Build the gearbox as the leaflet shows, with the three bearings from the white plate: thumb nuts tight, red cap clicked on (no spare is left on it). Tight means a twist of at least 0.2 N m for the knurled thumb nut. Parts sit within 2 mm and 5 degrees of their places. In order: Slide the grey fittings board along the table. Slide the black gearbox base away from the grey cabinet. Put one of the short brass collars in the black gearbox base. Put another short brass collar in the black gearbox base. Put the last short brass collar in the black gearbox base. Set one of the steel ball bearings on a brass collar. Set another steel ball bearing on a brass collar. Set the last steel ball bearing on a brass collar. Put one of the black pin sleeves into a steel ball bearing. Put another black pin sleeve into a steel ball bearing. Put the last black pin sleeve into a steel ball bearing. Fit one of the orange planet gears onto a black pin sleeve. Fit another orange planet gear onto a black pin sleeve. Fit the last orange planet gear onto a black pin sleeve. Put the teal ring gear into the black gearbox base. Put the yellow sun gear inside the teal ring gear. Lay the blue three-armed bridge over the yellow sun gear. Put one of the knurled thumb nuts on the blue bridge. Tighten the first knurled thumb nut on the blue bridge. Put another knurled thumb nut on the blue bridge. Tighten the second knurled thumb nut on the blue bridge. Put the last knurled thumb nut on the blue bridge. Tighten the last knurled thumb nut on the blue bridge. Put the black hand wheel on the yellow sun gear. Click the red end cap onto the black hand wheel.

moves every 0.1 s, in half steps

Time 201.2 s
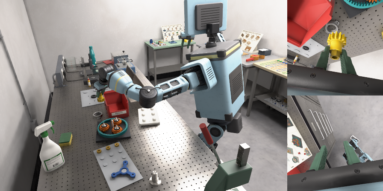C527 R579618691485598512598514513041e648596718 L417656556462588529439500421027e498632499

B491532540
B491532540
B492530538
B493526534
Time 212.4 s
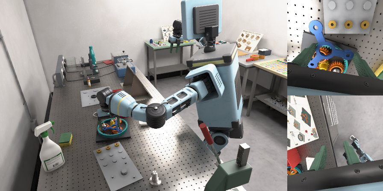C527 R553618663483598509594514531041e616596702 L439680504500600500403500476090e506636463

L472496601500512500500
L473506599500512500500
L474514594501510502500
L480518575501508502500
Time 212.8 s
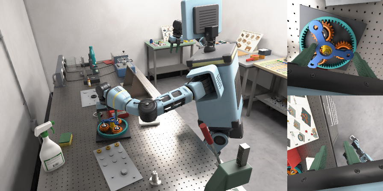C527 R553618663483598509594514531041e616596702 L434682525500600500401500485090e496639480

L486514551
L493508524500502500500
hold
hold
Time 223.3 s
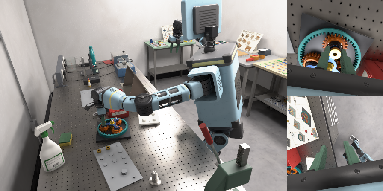C527 R553618663483598509594514531041e616596702 L424691529500600500486500599026e492637492

L500500500500598500500
L500500500500560500500
L500500500500522500500
hold
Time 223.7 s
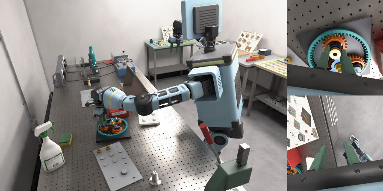C527 R553618663483598509594514531041e616596702 L424691529500600500532500595026e492637492

hold
L500500500500494500510
L500500500500482500507
L500500500500446500500
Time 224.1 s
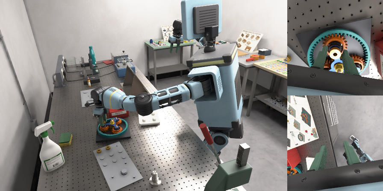C527 R553618663483598509594514531041e616596702 L424691529500600500527500596036e492637492

L500500500500412500500
L500500500500396500500
L502500499500392500500
L502500499500392500500
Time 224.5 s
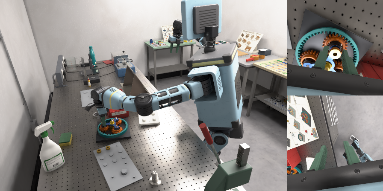C527 R553618663483598509594514531041e616596702 L424691529500600500455500589033e492637492

L500500500500392500500
L500500500500392500500
L500500500500392500500
L500500500500392500500
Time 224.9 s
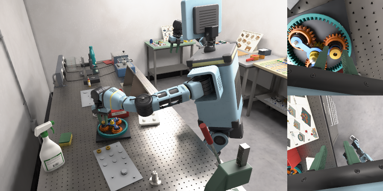C527 R553618663483598509594514531041e616596702 L424691529500600500404500528033e492638492

L500500500500392500500
L500500500500392500500e502512506
L500500500500392500500
L500502500500392500500
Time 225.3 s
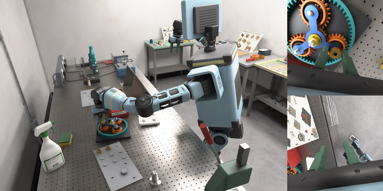C527 R553618663483598509594514531041e617596702 L424690529500600500414500449033e493640493

L500502500500392500500
L500500500500392500500
L500500500500392500500
L500500500499392498500
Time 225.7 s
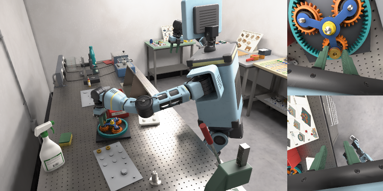C527 R553618663483598509594514531041e616596702 L424691529500600500479500402033e493642494

L500500500499392498500
L500500500498392501500
L500500500498392501500
L500502500500392500500
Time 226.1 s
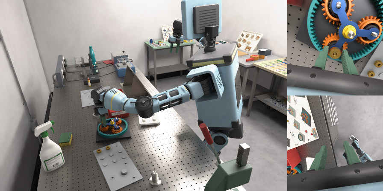C527 R553618663483598509594514531041e616596702 L424691529500600499557499418033e493643495

L500500500500392500500
L500500500500392500500
L501500502500392500500
L502502499499392498500
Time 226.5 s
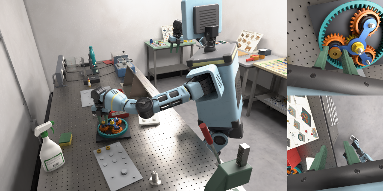C527 R553618663483598509594514531041e616596702 L424691529500600500599500486033e493645495

L500500500499392498500e501514510
L500500500500392500500
L500502500500400500483
L500498500500444500500
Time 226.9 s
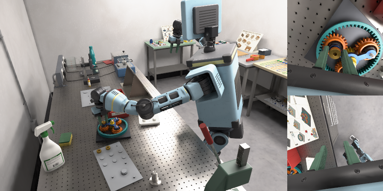C527 R553618663483598509594514531041e616596702 L424691529500600500579500561027e493647497

L500500500500496500500
L500500500500550500500
L500500500500588500500
L500500500500604500500
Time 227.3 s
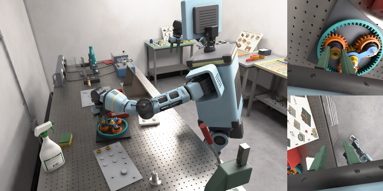C527 R553618663483598509594514531041e616596702 L424691529500600500593500536026e493646496

L500500500500608500500
L500500500500610500500
L500500500500608500500
L500500500500608500500
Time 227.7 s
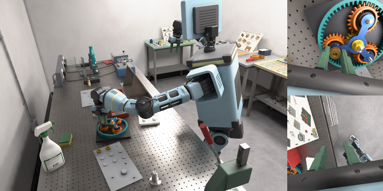C527 R553618663483598509594514531041e616596702 L424691529501600500590499456026e493644495

L500500500500608500500
L502500499502608499500
L502500499502608499500
L502500499500608500500
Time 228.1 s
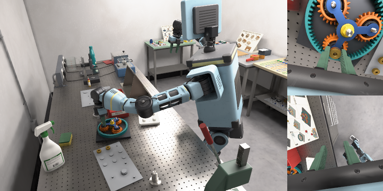C527 R553618663483598509594514531041e616596702 L424691529501600500529499404026e492642494

L502500499500608500500
L502500499502608499500
L502500499502608499500
L502498499502608499500
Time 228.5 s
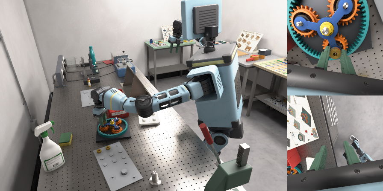C527 R553618663483598509594514531041e616596702 L424691529500600499450500413026e492641494

L502498499500608500500
L502498499502608499500
L502498499502608499500
L501498497500608500500
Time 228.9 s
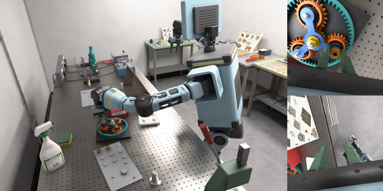C527 R553618663483598509594514531041e616596702 L424691529500600500403500477026e492639493

L501498497500610500500
L499498498500608500500
L499498498500608500500
L499498498500608500500
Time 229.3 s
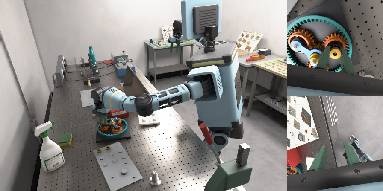C527 R553618663483598509594514531041e616596702 L424691529500600500417500556026e492638492

L499498498500608500500
L499498498500608500500
L500498500500608500500
L500498500500608500500
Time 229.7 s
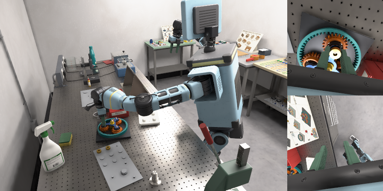C527 R553618663483598509594514531041e616596702 L425691529500600500485500599026e492637492

L500498500500602500500
L500498500500564500500
hold
hold
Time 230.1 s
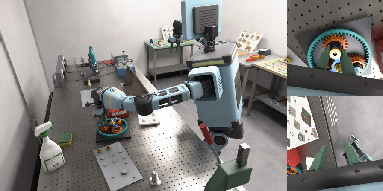C527 R553618663483598509594514531041e616596702 L425691529500600500533500595026e492636492

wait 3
L500496500
hold
hold
L500496500500494500510
L500496500500482500507
L500496500500448500500
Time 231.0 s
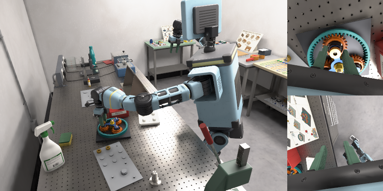C527 R553618663483598509594514531041e616596702 L424690529500600500526500596036e492636492

L500502500500412500500e501512504
L500502500500396500500
L500502500500392500500
L502502499500392500500
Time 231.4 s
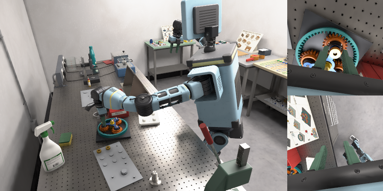C527 R553618663483598509594514531041e616596702 L424691529500600500455500589033e492638492

L502500499500392500500
L500498500500392500500
L498500501500392500500
L500502500500392500500
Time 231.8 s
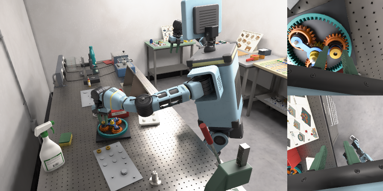C527 R553618663483598509594514531041e616596702 L424691529500600500404500528033e492639493

L500500500500392500500
L500500500500392500500
L500500500500392500500
L500500500500392500500
